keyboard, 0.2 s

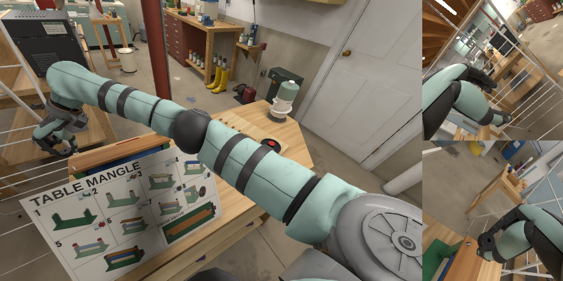R -370 358 298, 1 100 0, -92 1 -39, 15, tips 13 19 104, 13 55 106, 6 38 53. L -561 238 76, -20 92 33, 47 39 -79, 46, tips 12 -10 105, 17 -69 106, 3 -69 105. Base. Head -31 37. Camera 599, 5 69 72, 100 -8 0

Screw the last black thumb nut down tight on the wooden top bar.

R> a5 f18 s5 x15 thumb 0 -1 0 index 0 0 -1
